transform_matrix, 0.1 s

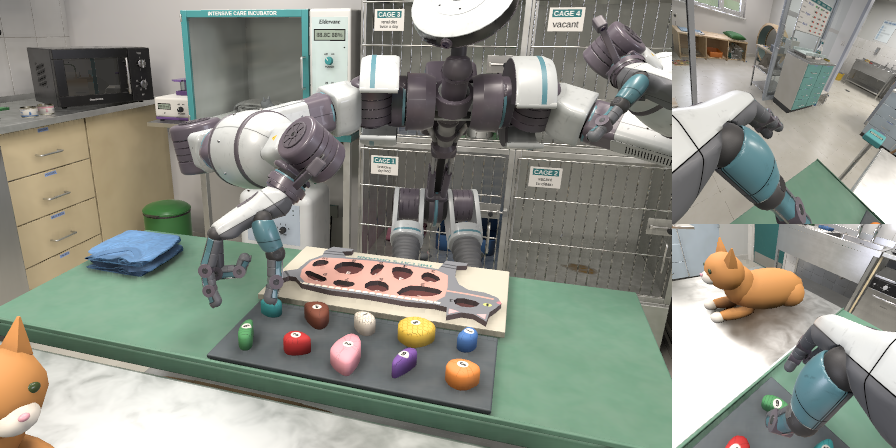R 845 -372 91, 33 7 -94, 22 -98 0, 40, tips 21 17 153, 21 100 154, 8 54 93. L 650 252 311, 61 -43 -66, -61 -79 -5, 119, tips 21 13 152, 30 -130 154, 6 -130 154. Camera 1588 -153 473, -94 -9 -33, -10 99 0
right matrix: 0.919 0.216 0.331 0.845 0.203 -0.976 0.073 -0.372 0.339 0.000 -0.941 0.091; gripper: 0.040; thumb: 0.021 0.017 0.153; index: 0.021 0.100 0.154; middle: 0.008 0.054 0.093
left matrix: 0.502 -0.609 0.614 0.650 -0.432 -0.792 -0.432 0.252 0.749 -0.049 -0.661 0.311; gripper: 0.119; thumb: 0.021 0.013 0.152; index: 0.030 -0.130 0.154; middle: 0.006 -0.130 0.154

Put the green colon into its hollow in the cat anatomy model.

right matrix: 0.919 0.216 0.331 0.845 0.203 -0.976 0.074 -0.372 0.339 -0.001 -0.941 0.086; gripper: 0.037; thumb: 0.021 0.020 0.153; index: 0.021 0.097 0.154; middle: 0.008 0.054 0.092
left matrix: 0.503 -0.609 0.614 0.650 -0.432 -0.792 -0.432 0.252 0.749 -0.048 -0.661 0.311
